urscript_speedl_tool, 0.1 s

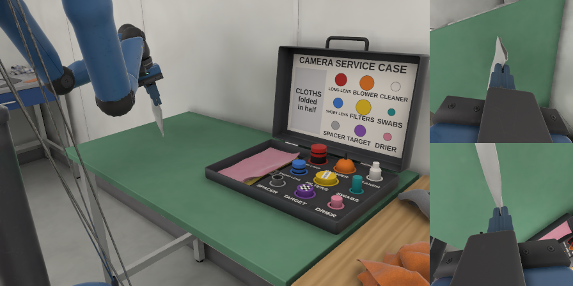R -221 337 1308, 23 97 7, 93 -24 28, 2. L -278 338 1498, 22 97 7, 93 -24 28, 2. Base. Camera 498, -2 36 93, 100 6 0

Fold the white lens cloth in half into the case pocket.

speedl(in_tool([0.000, 0.000, 0.000, 0.00, 0.00, 0.00]), a=5) # right
rq_move(255) # right
speedl(in_tool([0.000, 0.000, 0.000, 0.00, 0.00, 0.00]), a=5) # left
rq_move(255) # left
set_base([0.000, 0.000, 0.00])
